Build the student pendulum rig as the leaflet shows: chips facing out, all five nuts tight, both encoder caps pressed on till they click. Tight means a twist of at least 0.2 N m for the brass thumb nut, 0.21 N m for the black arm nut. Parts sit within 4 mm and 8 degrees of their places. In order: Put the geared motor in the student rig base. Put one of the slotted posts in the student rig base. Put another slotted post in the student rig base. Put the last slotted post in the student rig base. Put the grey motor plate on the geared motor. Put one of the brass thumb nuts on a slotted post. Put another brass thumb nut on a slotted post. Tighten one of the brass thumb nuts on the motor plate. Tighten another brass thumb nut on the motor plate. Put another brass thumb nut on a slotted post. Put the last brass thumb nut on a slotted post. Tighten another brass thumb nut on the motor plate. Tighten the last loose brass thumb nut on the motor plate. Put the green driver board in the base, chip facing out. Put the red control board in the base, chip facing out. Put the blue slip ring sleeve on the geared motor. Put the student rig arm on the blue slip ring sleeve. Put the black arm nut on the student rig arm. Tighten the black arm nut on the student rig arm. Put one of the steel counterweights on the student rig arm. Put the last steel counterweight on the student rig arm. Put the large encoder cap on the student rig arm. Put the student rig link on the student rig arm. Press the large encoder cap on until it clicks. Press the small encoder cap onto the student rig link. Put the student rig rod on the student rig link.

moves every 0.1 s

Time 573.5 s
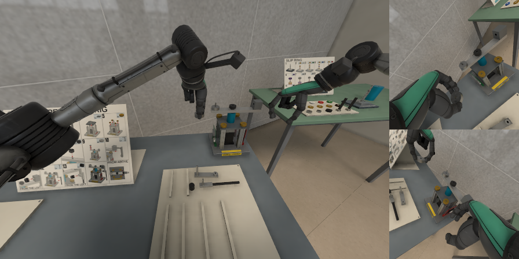C535 R576559350486598490439499579038t515520624i524573626m506573625r491540566l478539559e612525256 L505552352500600498492498400024t515475624i524437625m506435625r490458556l478458551e429532294 E506521

L531484542502506499500
L530486542502506499500
L528489539502506499500
L521501528502504500500
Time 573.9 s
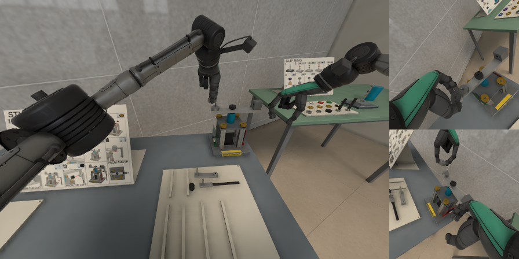C535 R576559350486598490439499579038t515520624i524573626m506573625r491540566l478539559e612525256 L518546369500600498482498402024t515475624i524437625m506435625r490458556l478458551e450526295 E506521

L512512517502502500500
L504511508
L500505503
hold
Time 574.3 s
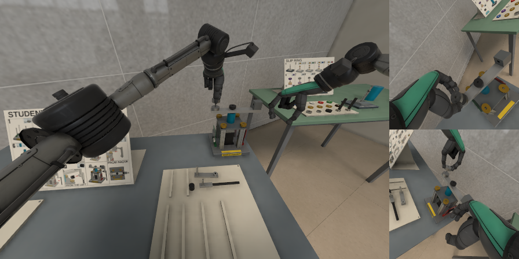C535 R576559350486598490439499579038t515520624i524573626m506573625r491540566l478539559e612525256 L521550373500600500481500402024t515475624i524437625m506435625r490458556l478458551e456526294 E506521

hold
L500500500501500501500
L500501500
L500502500501500501500
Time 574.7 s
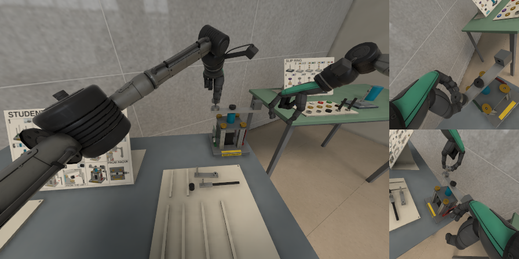C535 R576559350486598490439499579038t515520624i524573626m506573625r491540566l478539559e612525256 L521550374499600501481500402024t515475624i524437625m506435625r490458556l478458551e455527294 E506521

L500503500501500501500
L500505500501500501500
L500506500
L500504500
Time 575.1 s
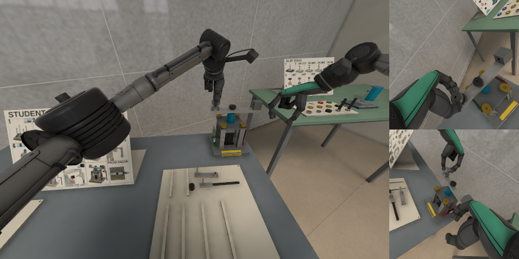C535 R576559350486598490439499579038t515520624i524573626m506573625r491540566l478539559e612525256 L521553374498600502481501402024t515475624i524437625m506435625r490458556l478458551e455528295 E506521

L500501500
hold
hold
L500505499
L500510499
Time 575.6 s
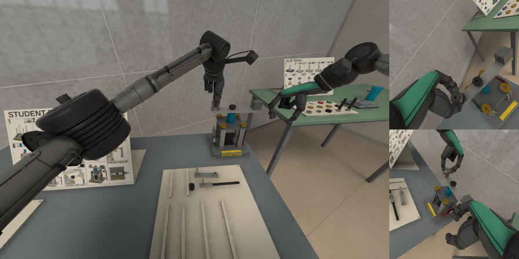C535 R576559350486598490439499579038t515520624i524573626m506573625r491540566l478539559e612525256 L521554374498600502481501402024t515475624i524437625m506435625r490458556l478458551e455529295 E506521

hold
L500502500
hold
hold
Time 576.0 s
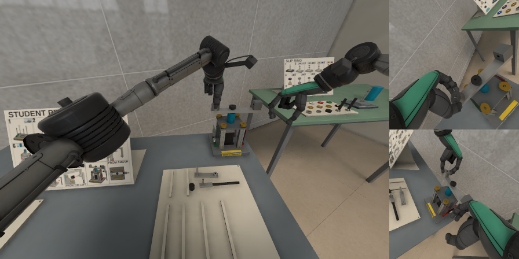C535 R576559350486598490439499579038t515520624i524573626m506573625r491540566l478539559e612525256 L521556374498600502481501402024t515475624i524437625m506435625r490458556l478458551e454530295 E506521

Lt501485496i499505498m499508497r500499500
Lt500495499i500502499m500503499
Lt500501500i500499500m500499500r500501500
Lt500501500i500499500r500501500
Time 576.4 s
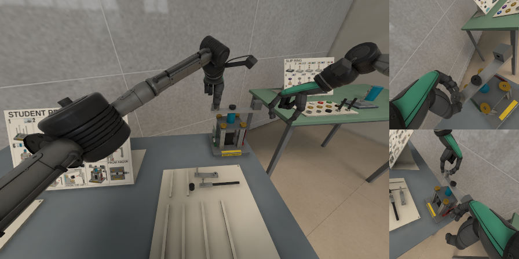C535 R576559350486598490439499579038t515520624i524573626m506573625r491540566l478539559e612525256 L521556374498600502481501402027t515477624i524436625m506434626r490458556l478458551e454530295 E506521

Lt500502500i500498500m500498500
Lt500502500i500498500m500498500
Lt500505500i500493500m500493500r500500501l500501501
Lt500508500i500489500m500490500r500502503l500500503
Lt500505500i500490500r500501506l501502505
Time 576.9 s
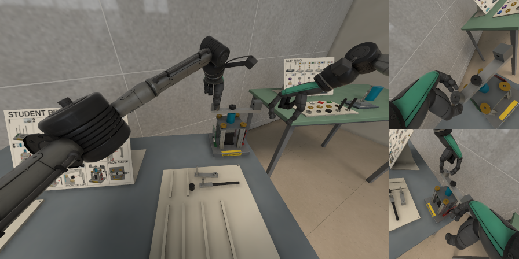C535 R576559350486598490439499579038t515520624i524573626m506573625r491540566l478539559e612525256 L521556374498600502481501402039t515482624i524428625m506427626r490459558l478459552e454530295 E506521

Lt500502500l500501503
Lr500500503l501502504
Lr500500502
Lr500500502l501501503
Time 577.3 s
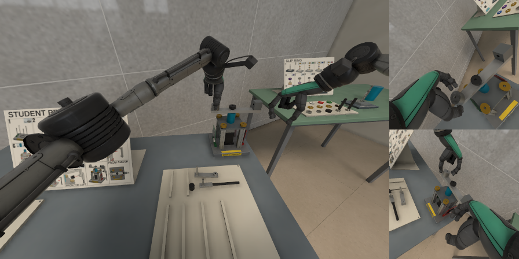C535 R576559350486598490439499579038t515520624i524573626m506573625r491540566l478539559e612525256 L521556374498600502481501402046t515484624i524423625m506422626r490460563l479461558e454530295 E506521

Lr500500502l500500502
L500497500r500500502
L500486500
L500475499
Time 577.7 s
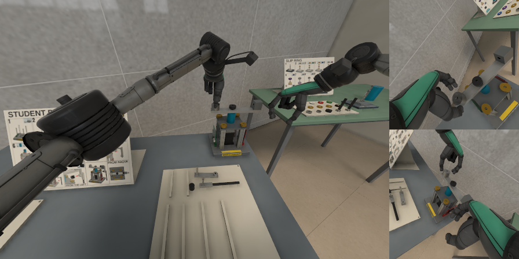C535 R576559350486598490439499579038t515520624i524573626m506573625r491540566l478539559e612525256 L521552374498600502481501402046t515484624i524423625m506422626r490460565l479461559e455529295 E506521

L500469499
L499471499
L500482499
L500493500
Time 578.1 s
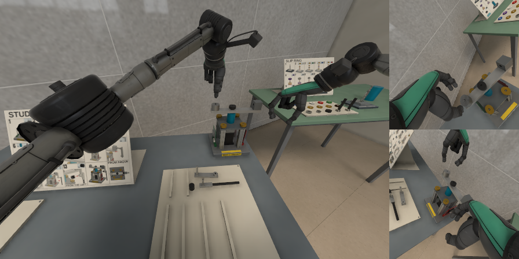C535 R576559350486598490439499579038t515520624i524573626m506573625r491540566l478539559e612525256 L521543374498600502481501402046t515484624i524423625m506422626r490460565l479461559e458523293 E506521

hold
hold
hold
Lt500503501i499496501m500505498
Lt500511502i496486502m499520487
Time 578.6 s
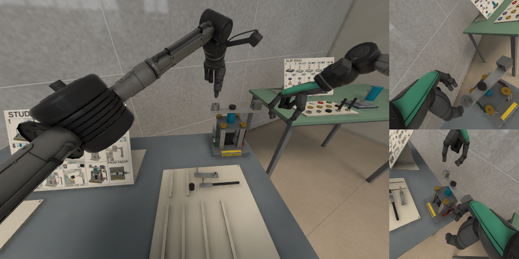C535 R576559350486598490439499579038t515520624i524573626m506573625r491540566l478539559e612525256 L521543374498600502481501402048t515486625i524420626m506426624r490460565l479461559e459523293 E506521

Lt500521500i495481500m499528471
Lt500523498i494478497m500526458
Lt500517497i494485497m501513465
Li496492498
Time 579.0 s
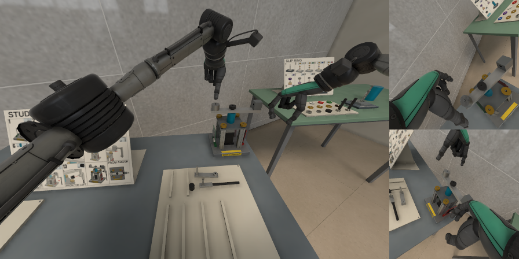C535 R576559350486598490439499579038t515520624i524573626m506573625r491540566l478539559e612525256 L521543374498600502481501402070t515511623i516395624m506456579r490460565l479461559e459523293 E506521

Lm500501492
hold
L499500498t500498501i500503501
L496503488499498500500t500492502i500508502e484501503
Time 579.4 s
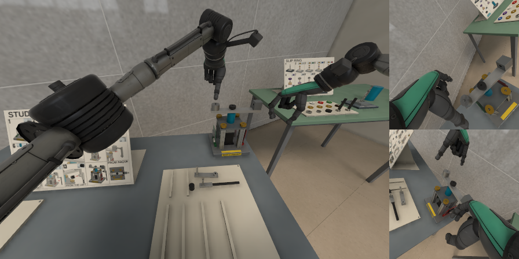C535 R576559350486598490439499579038t515520624i524573626m506573625r491540566l478539559e612525256 L521543373498600502481501402070t515511623i515396624m506457574r490460565l479461559e458523293 E506521

L493507476498496501500t500488501i500511501
L489510465497495501500t500487501i500513501
L487512456496494501500i500511500
L486514451495493501500i500512500
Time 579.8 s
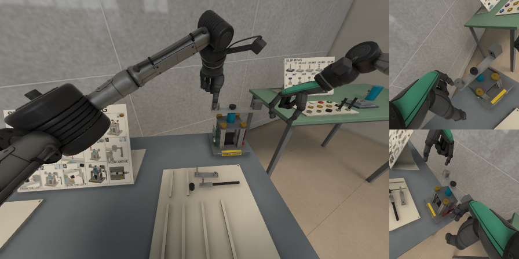C535 R576558350486598490439499579038t515520624i524573626m506573625r491540566l478539559e612525256 L516547357497600498489498401047t515496626i515412626m506457574r490460565l479461559e445526295 E506521

L486515449495493501500t500497498i500511500e471511500
L485516449495493501500t500493499i500511500e474509499
L485515449495493501500t500490500i500505500e477508498
L485515449494492501500t500489500i500505500e479499497
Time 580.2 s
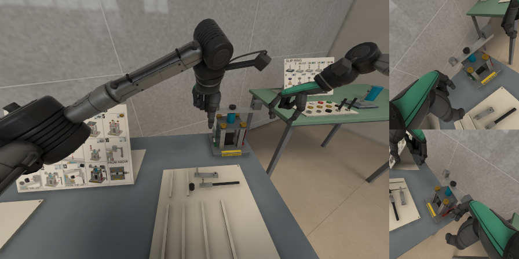C535 R576559350486598490439499579038t515520624i524573626m506573625r491540566l478539559e612525256 L510554336497600492499492400033t515488625i515423626m506457574r490460565l479461559e434531295 E506521

L486515449494492501500t501500500i500502500e476485494
L485515449494493501500t500497500i500508499m500500499l500500499e478477492
L485514449495493502500t500499500i500501500m500500501l501500500e482475491
L485515449494491502500t500495500e485473490
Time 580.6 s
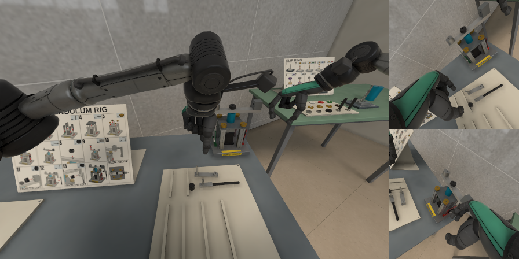C535 R576558350486598490439499579038t515520624i524573626m506573625r491540566l478539559e612525256 L504560314497599486511486402027t515485625i515427625m506457574r490460566l479461559e424523292 E506521

L486516450493489503500t500495500l500500501e492470490
Re500501501 L486517453492487505500t500494499i500506499m500499499l500500499e498468490
L486517458492486506500t500498500i499500500m500499500l500500501e504469490
L488514467492485507500i500499500l500500501e510473492
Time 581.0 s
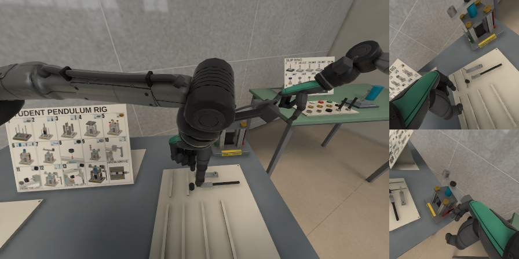C535 R576558350486598490439499579038t515520624i524573626m506573625r491540566l478539559e612525256 L498567295494597475530478407023t515480624i515428625m506456574r490460566l479461560e422511287 E506521

L490512475491484508500l500500501e514479495
L493511482491484509500e517483497
L494510486492484509500e518485497
L493510487493484509500e517487497
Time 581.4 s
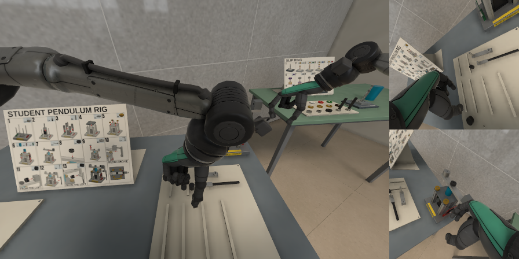C535 R576558350486598490439499579038t515520624i524573626m506573625r491540566l478539559e612525256 L494572287490592463554473420024t515481625i515426625m506456574r490460566l479461560e428503286 E506521

L493510488493485509500e515488497
L493510487492485508500e514495500
L493510487492485508500e513497500
L492510487493485509500e513495499
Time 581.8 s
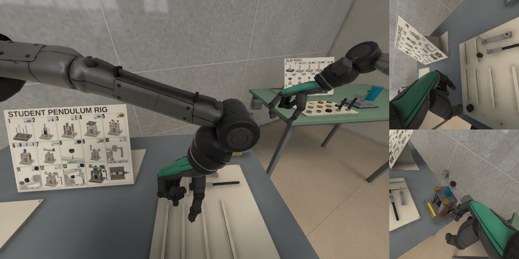C535 R576558350486598490439499579038t515520624i524573626m506573625r491540566l478539559e612525256 L491576281489586451573474437024t515481625i515426625m506456574r490460566l479461560e434499285 E506521

L492511488493485509500e511499501
L493510488493484508500
L492511487493484508500
L492511487493485509500
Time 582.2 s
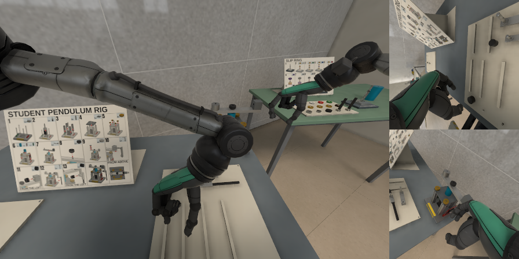C535 R576558350486598490439499579038t515520624i524573626m506573625r491540566l478539559e612525256 L488580275491579440589479459024t515481625i515426625m506456574r490460566l479461560e438501286 E506521

L492510487492485509500
L492511487492485508500
L492511487493485508500
L492511487493485508500
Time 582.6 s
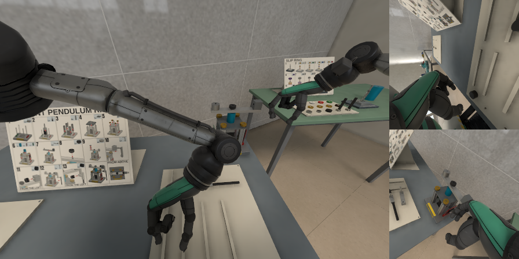C535 R576558350486598490439499579038t515520624i524573626m506573625r491540566l478539559e612525256 L485585269496572430597487481024t515481625i515426625m506456574r490460566l479461560e438506289 E506521

L492510487493484508500
L492510487493485508500
L492512487493486508500
L494516487495490506500
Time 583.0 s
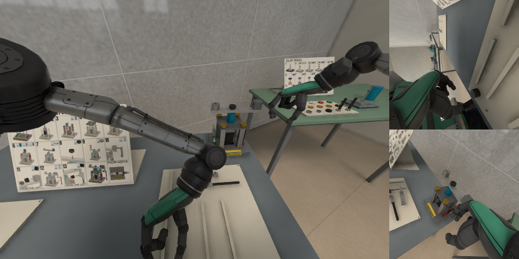C535 R576558350486598490439499579038t515520624i524573626m506573625r491540566l478539559e612525256 L482589263504564424600498503024t515481625i515426625m506456574r490460566l479461560e436511291 E506521

L497519488497494503500
L499513492499497501500e504505502
hold
L500500500500500500500
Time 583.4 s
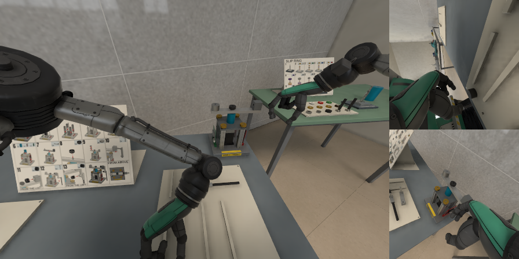C535 R576559350486598490439499579038t515520624i524573626m506573625r491540566l478539559e612525256 L481594261505563423600500507024t515481625i515426625m506456574r490460566l479461560e437514292 E506521

hold
L500501500
L499508499501500500500
L499516497
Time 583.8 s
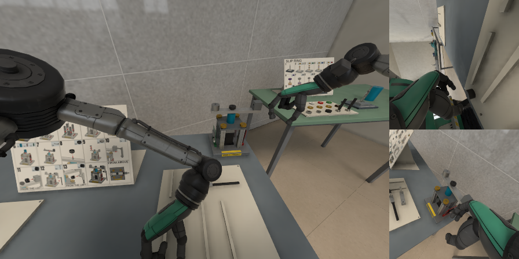C535 R576559350486598490439499579038t515520624i524573626m506573625r491540566l478539559e612525256 L481597261505563423600500507024t515481625i515426625m506456574r490460566l479461560e437515292 E506521

L499521495501500501500
L499522494
L499519494501500500500
L500515494
